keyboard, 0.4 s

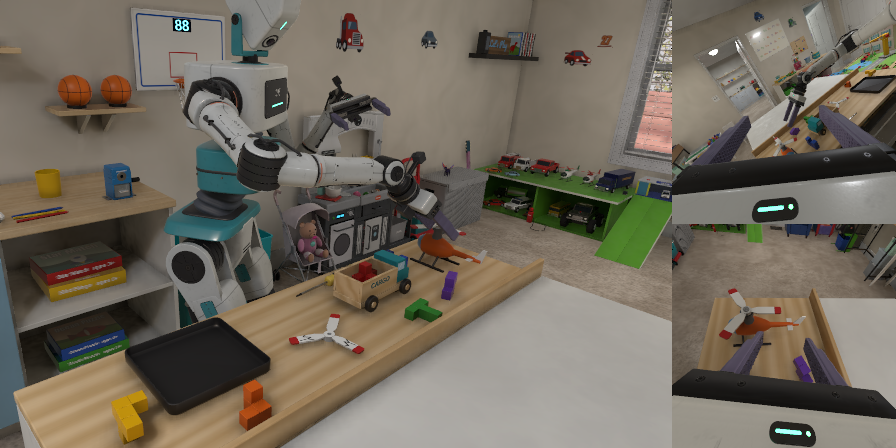R 292 423 1175, 63 65 41, 54 0 -84, 76. L 104 201 1518, 32 11 -94, -91 33 -27, 128. Base. Camera 574, 2 34 94, 100 -6 0

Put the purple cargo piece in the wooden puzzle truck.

R> d10 f1 s15 k1 e16 j2 z7
